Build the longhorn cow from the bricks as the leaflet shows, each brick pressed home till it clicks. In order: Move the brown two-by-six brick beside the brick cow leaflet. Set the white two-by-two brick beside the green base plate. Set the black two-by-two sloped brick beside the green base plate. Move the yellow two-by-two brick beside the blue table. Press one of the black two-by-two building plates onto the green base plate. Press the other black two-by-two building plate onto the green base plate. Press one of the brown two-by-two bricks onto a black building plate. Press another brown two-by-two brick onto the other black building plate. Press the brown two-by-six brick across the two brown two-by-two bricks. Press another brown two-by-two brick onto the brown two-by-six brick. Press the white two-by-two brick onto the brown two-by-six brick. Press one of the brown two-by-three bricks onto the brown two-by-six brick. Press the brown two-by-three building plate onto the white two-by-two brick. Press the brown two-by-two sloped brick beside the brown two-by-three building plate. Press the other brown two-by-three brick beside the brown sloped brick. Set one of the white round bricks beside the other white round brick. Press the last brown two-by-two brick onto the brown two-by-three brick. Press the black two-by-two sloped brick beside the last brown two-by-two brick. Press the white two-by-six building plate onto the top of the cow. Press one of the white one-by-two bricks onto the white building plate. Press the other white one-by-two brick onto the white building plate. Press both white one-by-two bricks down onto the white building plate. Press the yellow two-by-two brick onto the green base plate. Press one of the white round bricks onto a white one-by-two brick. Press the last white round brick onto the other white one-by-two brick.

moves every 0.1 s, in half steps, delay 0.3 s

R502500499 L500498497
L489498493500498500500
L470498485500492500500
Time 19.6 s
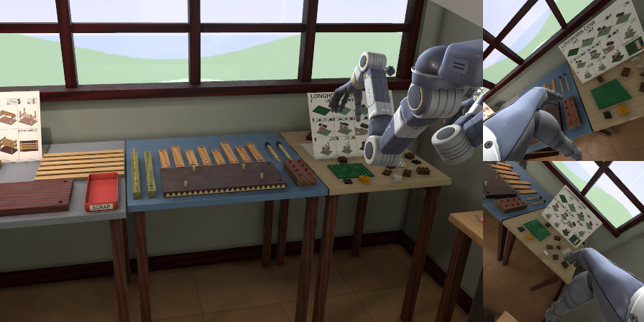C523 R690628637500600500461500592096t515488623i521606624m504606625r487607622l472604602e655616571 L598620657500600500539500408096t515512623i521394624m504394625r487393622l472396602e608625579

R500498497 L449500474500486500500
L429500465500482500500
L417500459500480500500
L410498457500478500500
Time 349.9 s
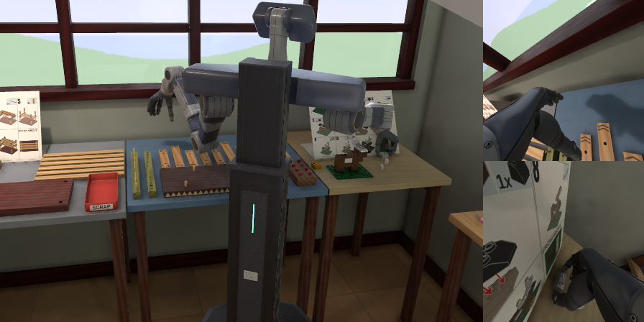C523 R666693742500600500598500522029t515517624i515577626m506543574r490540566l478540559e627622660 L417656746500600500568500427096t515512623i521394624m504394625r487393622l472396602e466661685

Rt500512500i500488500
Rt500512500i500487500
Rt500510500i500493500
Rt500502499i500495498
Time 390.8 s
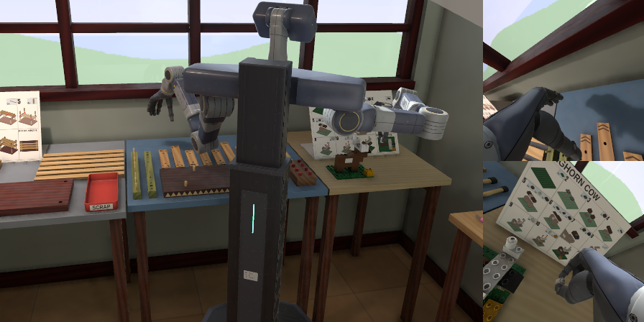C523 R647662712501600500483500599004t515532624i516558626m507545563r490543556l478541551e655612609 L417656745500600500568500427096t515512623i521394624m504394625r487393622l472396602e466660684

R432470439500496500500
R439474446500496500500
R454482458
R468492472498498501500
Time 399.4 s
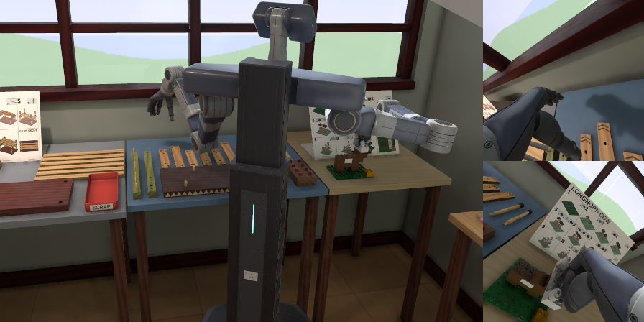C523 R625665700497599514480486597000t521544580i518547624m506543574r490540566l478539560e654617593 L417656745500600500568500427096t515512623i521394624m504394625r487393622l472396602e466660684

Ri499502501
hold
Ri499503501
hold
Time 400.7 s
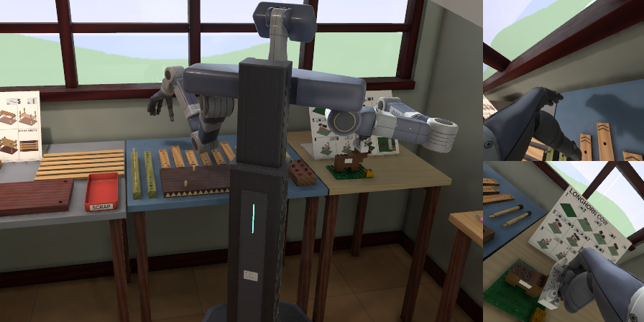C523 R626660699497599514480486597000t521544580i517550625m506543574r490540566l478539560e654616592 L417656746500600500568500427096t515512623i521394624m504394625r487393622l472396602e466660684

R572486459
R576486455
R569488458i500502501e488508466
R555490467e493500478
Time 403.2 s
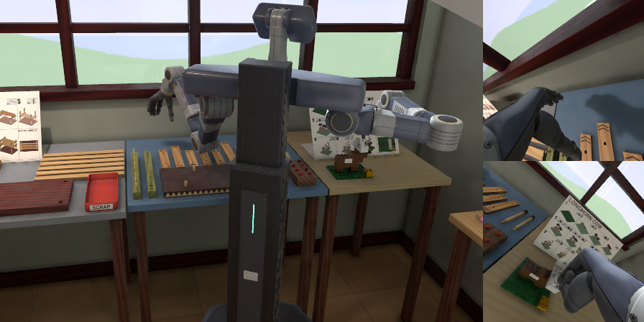C523 R624653688497599514480486597000t522544580i518548625m506543574r490540566l478539560e652610581 L417656745500600500568500427096t515512623i521394624m504394625r487393622l472396602e465661685

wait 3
R498502501
R498504507
R498504504
R498504501
R499504498
hold
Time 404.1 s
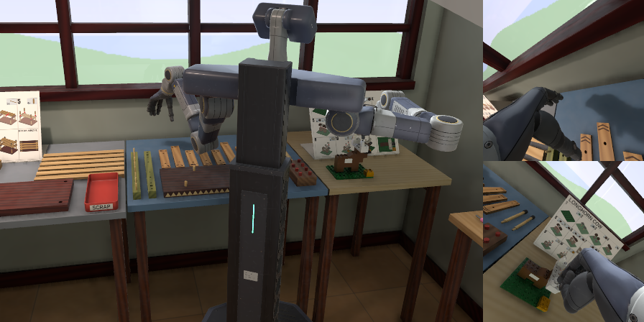C523 R624653689497599514480486597000t522544580i518548625m506543574r490540566l478539560e652610582 L417656745500600500568500427096t515512623i521394624m504394625r487393622l472396602e465661685

R500502497
hold
hold
hold
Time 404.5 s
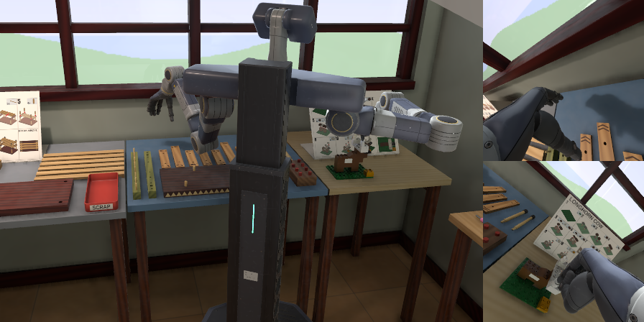C523 R624654689497599514480486597000t522544580i518548625m506543574r490540566l478539560e652611582 L417656745500600500568500427096t515512623i521394624m504394625r487393622l472396602e465661685

Ri499500500
hold
hold
hold
R502502499
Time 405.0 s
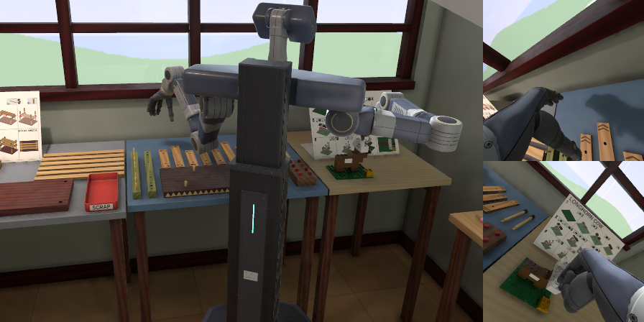C523 R624654689497599514480486597000t522544580i517548624m506543574r490540566l478539560e652611582 L417656745500600500568500427096t515512623i521394624m504394625r487393622l472396602e465661685

R503502500i500501500
hold
R503502500
hold
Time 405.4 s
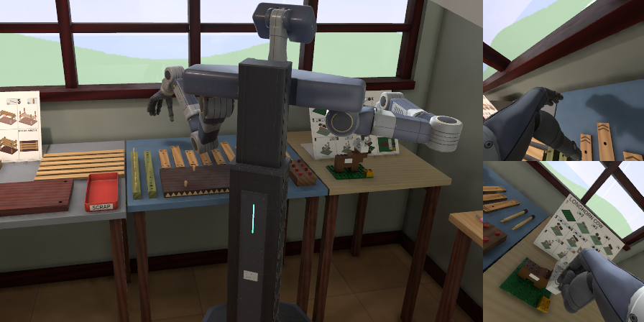C523 R624654689497599514480486597000t522544580i517548624m506543574r490540566l478539560e652611582 L417656745500600500568500427096t515512623i521394624m504394625r487393622l472396602e465661685

R500502500i499503501
R500502500
Ri499503501
Ri499503501
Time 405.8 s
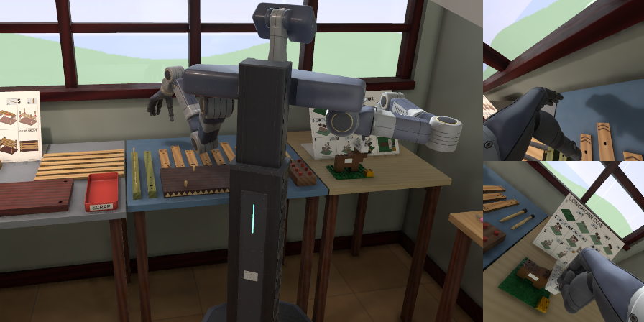C523 R624655690497599514480486597000t521544580i518546624m506543574r490540566l478539560e652611582 L417656745500600500568500427096t515512623i521394624m504394625r487393622l472396602e465661685

hold
R500502497
hold
hold
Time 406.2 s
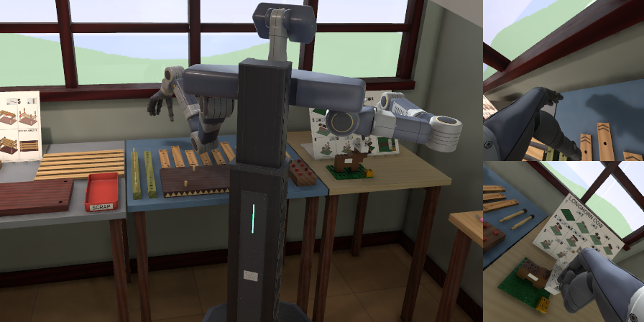C523 R625655690497599514480486597000t522544580i517549625m506543574r490540566l478539560e652611582 L417656745500600500568500427096t515512623i521394624m504394625r487393622l472396602e465661685

Ri499500500
Ri500499500
R500502497
hold
Ri500499500
hold
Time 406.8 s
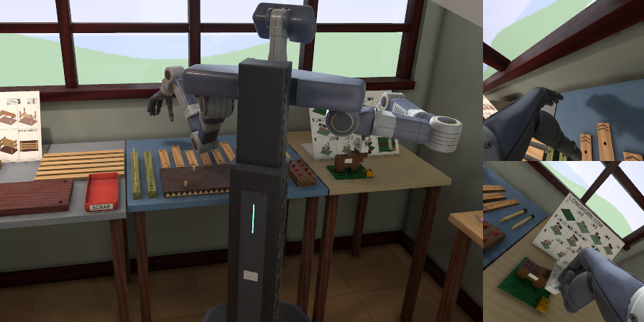C523 R625655690497599514480486597000t522544580i517549625m506543574r490540566l478539560e652612582 L417656745500600500568500427096t515512623i521394624m504394625r487393622l472396602e465661685

hold
Ri500499500
hold
hold
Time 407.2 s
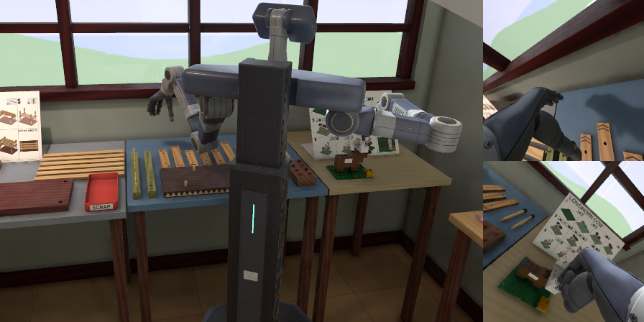C523 R625655690497599514480486597000t522544580i517548625m506543574r490540566l478539560e652612582 L417656746500600500568500427096t515512623i521394624m504394625r487393622l472396602e465661685

hold
R500502497
Ri500498499
hold
R500500497i500497499
R499498498i500501500
R499496498i500499500
R500490497
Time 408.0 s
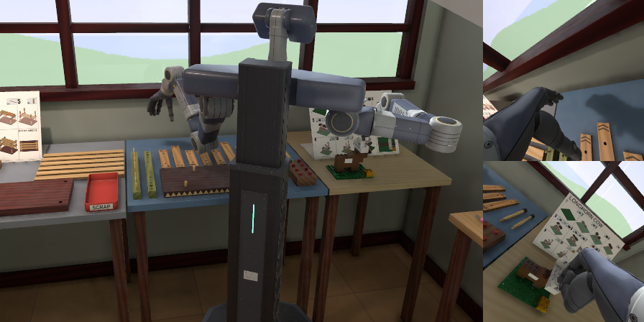C523 R625655690497599514480486597000t522544580i517548624m506543574r490540566l478539560e652612582 L417656745500600500568500427096t515512623i521394624m504394625r487393622l472396602e465661685

R502476496i500501500
R508468497i500501500
R523474494i500501500e498492494
R545486490e496502488
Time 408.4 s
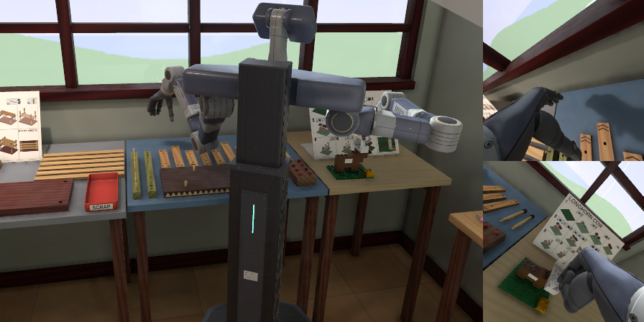C523 R625653689497599514480486597000t522544580i517547624m506543574r490540566l478539560e652611582 L417656746500600500568500427096t515512623i521394624m504394625r487393622l472396602e465661685

R567496485i500502501e493514485
R583498483i500502501e492522481
R586498483e494518489
R576500483e497514492
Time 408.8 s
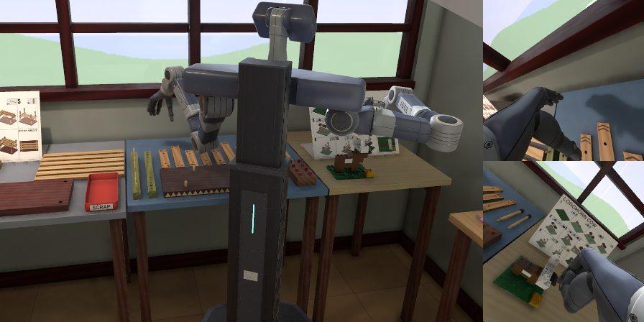C523 R635649688497599514480486597000t522544580i518546624m506543574r490540566l478539560e651611579 L417656745500600500568500427096t515512623i521394624m504394625r487393622l472396602e466661685

R557496488e499510498
R537498491e500504500
R516500495
R503498498
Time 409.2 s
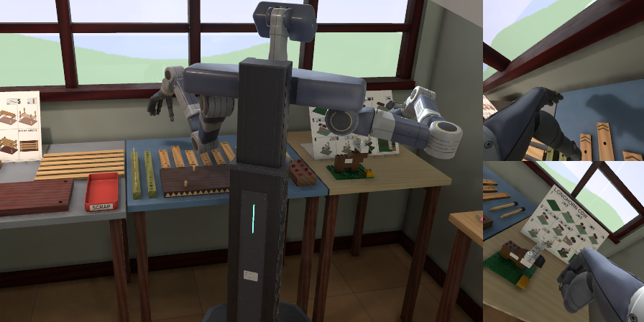C523 R651649684497599514480486597000t522544580i518548625m506543574r490540566l478539560e650615577 L417656745500600500568500427096t515512623i521394624m504394625r487393622l472396602e466660684

hold
hold
hold
hold
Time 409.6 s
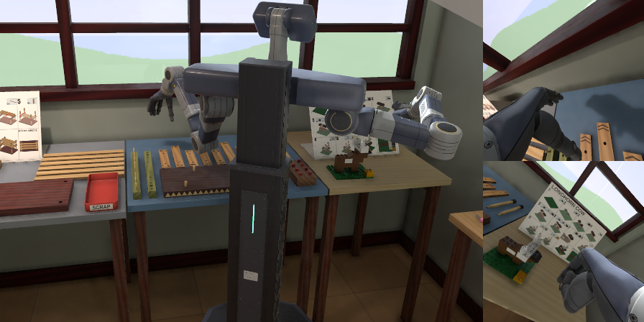C523 R653649684497599514480486597000t522544580i518548625m506543574r490540566l478539560e650615577 L417656745500600500568500427096t515512623i521394624m504394625r487393622l472396602e466660684

hold
Rt499500502i499503501m500500501
Rt499498518i498517504m500501512r500499505l500499501
Rt496481538i500535504m499512532r500501524l501497514
Rt495458540i503544501m498541546r498527550l499510538
Rt495448524i504539497m498554537r497555549l495544546
Rt498463507i502522497m499543517r497563527l494566526
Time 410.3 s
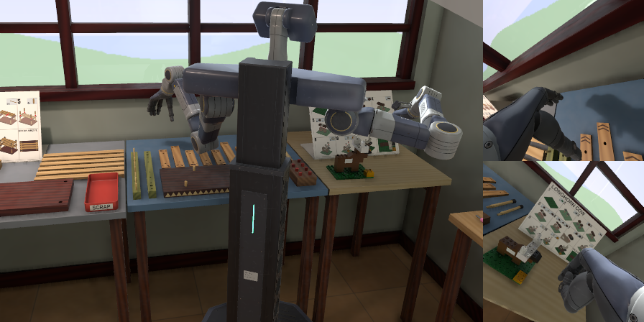C523 R653649684497599514480486597000t520541600i516565628m506545589r490538575l478537564e650615577 L417656745500600500568500427096t515512623i521394624m504394625r487393622l472396602e466660684

Rt499483498i502513496m500524501r500542505l496550505
Rt500494498m500513499r501519498l498525493
Rl500509496
Rr500502499
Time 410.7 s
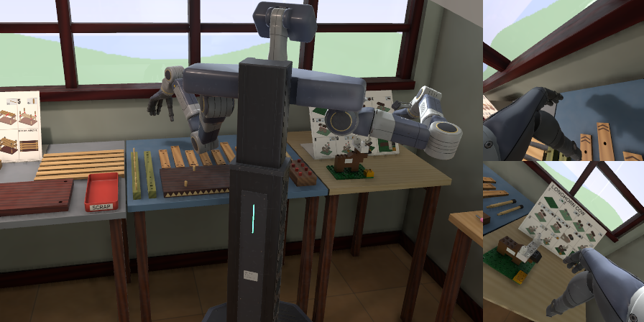C523 R653649684497599514480486597094t515491624i520601626m504599626r487601623l472596607e650615577 L417656745500600500568500427096t515512623i521394624m504394625r487393622l472396602e466660684

Ri500501500
hold
hold
hold
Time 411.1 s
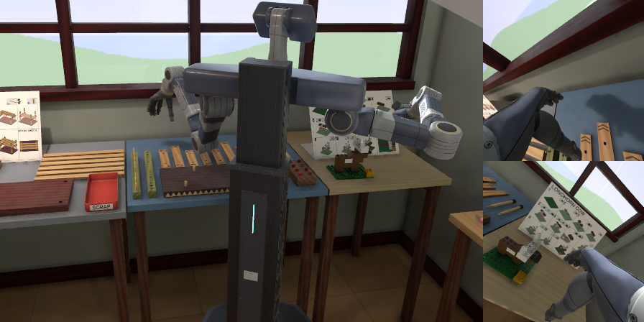C523 R653649684497599514480486597096t515488623i521606624m504607625r488607622l472604602e650615577 L417656745500600500568500427096t515512623i521394624m504394625r487393622l472396602e466660684

hold
hold
hold
hold
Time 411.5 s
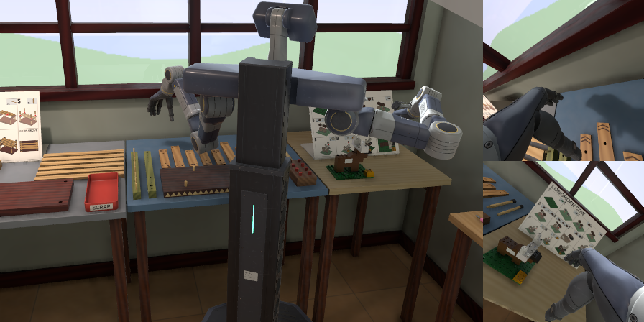C523 R653649684497599514480486597096t515488623i521606624m504607625r487607621l472604602e650615577 L417656745500600500568500427096t515512623i521394624m504394625r487393622l472396602e466660684

hold
hold
hold
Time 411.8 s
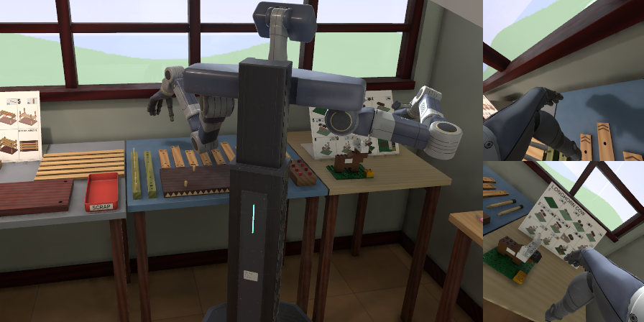C523 R653649684497599514480486597096t515488623i521606624m504607625r487607621l472604602e650615577 L417656745500600500568500427096t515512623i521394624m504394625r487393622l472396602e466660684

hold
hold
hold
hold
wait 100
done
